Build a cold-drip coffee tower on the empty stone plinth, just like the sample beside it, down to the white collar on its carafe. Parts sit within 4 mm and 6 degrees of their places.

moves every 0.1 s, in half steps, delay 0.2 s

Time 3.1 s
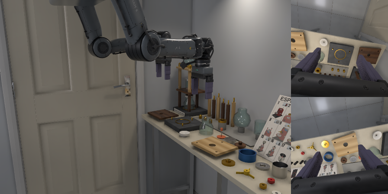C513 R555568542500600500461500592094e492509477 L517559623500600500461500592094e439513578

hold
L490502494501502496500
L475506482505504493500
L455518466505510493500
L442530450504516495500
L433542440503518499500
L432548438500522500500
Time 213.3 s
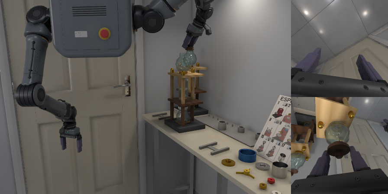C513 R551519642462587532435500424052e569432543 L388655601500600500407500537094e374558522

R492512510
R497504501
hold
hold
hold
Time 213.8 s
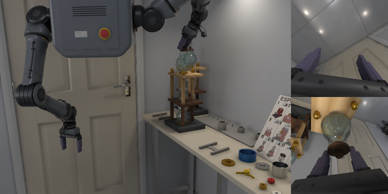C513 R546521647460587530440500420052e571434552 L388655601500600500407500537094e374558522

R500504500
R500508500
R500510500
R502510501
R500510500
R500508500
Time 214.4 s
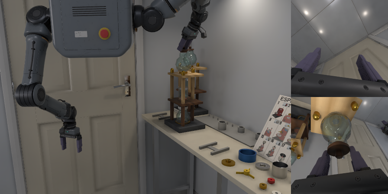C513 R546523647460587530439500420052e572434552 L388655601500600500407500537094e375558522

R500508500
R500510500
R500510500
R500508500
hold
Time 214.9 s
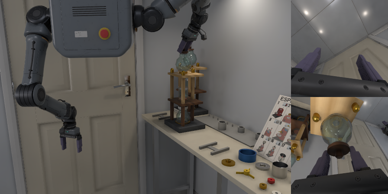C513 R546525647460587530439500420052e573435553 L388655601500600500407500537094e375558522

hold
hold
R500502500500500500514
hold
hold
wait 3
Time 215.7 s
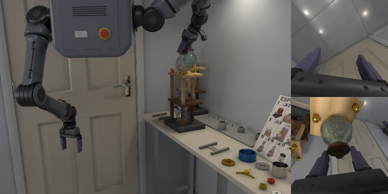C513 R546526647460587530439500420063e573436553 L388655601500600500407500537094e375558522

hold
hold
R509482493
R518462486500500500528e481476476
R524446481
R528438478
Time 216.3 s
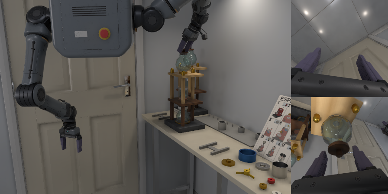C513 R547523646460586530439500420066e573435552 L388655601500600500407500537094e375558522

R532432478
R533430476
R527442480
R518458486
R510478491e497498492
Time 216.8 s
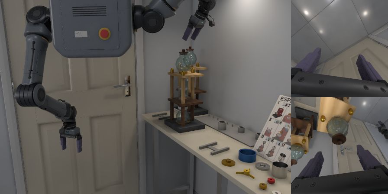C513 R556506640460586531439500421094e566428542 L388655601500600500407500537094e375558522

hold
hold
hold
hold
hold
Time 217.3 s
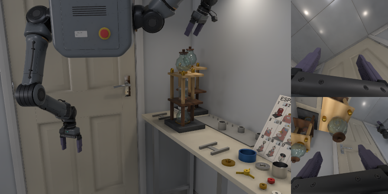C513 R557502639460587530439500420094e564427540 L388655601500600500407500537094e375558522

hold
hold
hold
hold
hold
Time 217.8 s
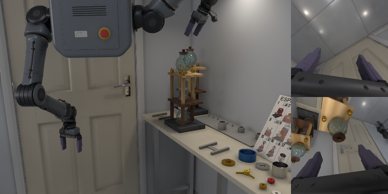C513 R557502639460587530439500420094e564427540 L388655601500600500407500537094e375558522

done
